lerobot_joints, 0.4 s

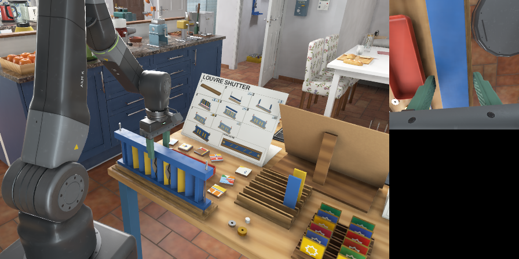R joints -5 29 107 0 44 -71, 443 -28 944, 0 0 -100, -97 23 0, 58. Torso joints 479. Base. Camera -245 -451 1429, 82 35 -45, 41 -91 3
{"j1.pos": -5.5, "j2.pos": 28.6, "j3.pos": 107.1, "j4.pos": 0.1, "j5.pos": 44.3, "j6.pos": -71.1, "grip.pos": 53, "t1.pos": 479.0, "forward.pos": 0.0, "left.pos": 0.0, "turn_left.pos": 0.0}

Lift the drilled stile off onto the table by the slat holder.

{"j1.pos": -5.5, "j2.pos": 28.6, "j3.pos": 107.0, "j4.pos": 0.1, "j5.pos": 44.4, "j6.pos": -71.0, "grip.pos": 11, "t1.pos": 479.0, "forward.pos": 0.0, "left.pos": 0.0, "turn_left.pos": 0.0}
